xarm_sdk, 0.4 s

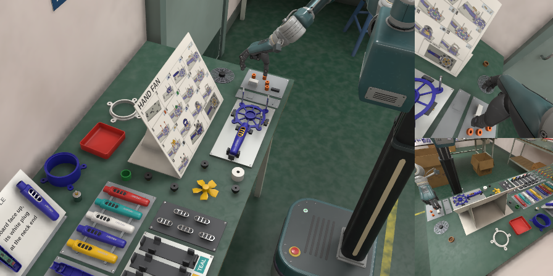R 463 -200 856, 0 6 -100, 100 -6 0, 72, tips 15 4 126, 23 91 125, 6 92 125, -10 40 66, -22 40 59. Base. Camera 194 1233 1963, 20 -67 -72, -94 -34 5
arm.set_servo_cartesian([462.6, -199.8, 855.8, -179.9, -3.2, 86.3])
arm.set_gripper_position(638)
arm.move_thumb(14.9, 4.2, 126.1)
arm.move_index(23.3, 91.1, 125.1)
arm.move_middle(6.1, 91.6, 125.1)
arm.move_ring(-9.6, 40.0, 65.9)
arm.move_little(-21.7, 39.6, 59.2)
base.move(0.0, 0.0, 0.0)

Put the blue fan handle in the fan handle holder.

arm.set_servo_cartesian([450.1, -100.0, 878.4, -179.9, -2.2, 87.7])
arm.set_gripper_position(442)
arm.move_thumb(14.8, 16.1, 124.2)
arm.move_index(23.3, 78.2, 125.2)
arm.move_middle(6.1, 78.8, 125.1)
arm.move_ring(-9.7, 39.9, 65.7)
arm.move_little(-21.6, 39.6, 59.3)
base.move(0.0, -0.1, 0.0)
